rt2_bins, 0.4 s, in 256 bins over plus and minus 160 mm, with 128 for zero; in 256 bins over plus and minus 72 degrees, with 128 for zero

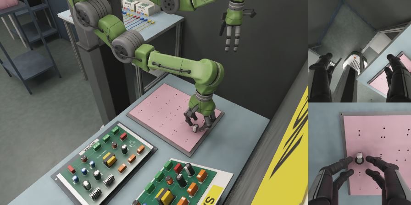R 591 -88 31, 0 0 -100, -100 -6 0, 29, tips 18 -23 146, 18 23 147, -18 22 147, -18 -23 147. L 473 295 191, 0 0 -100, 64 -77 0, 126, tips 18 74 147, 18 -74 147, -18 -74 147, -18 74 147. Base. Camera 829 -576 682, -49 50 -71, 73 68 -3

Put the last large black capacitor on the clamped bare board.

0 128 128 128 128 128 128 219 128 132 128 128 123 128 128 125 128 128 133 128 128 128 128 128 128 128 0 128 128 128 128 128 128 128 128 128 128 128 128 128 128 128
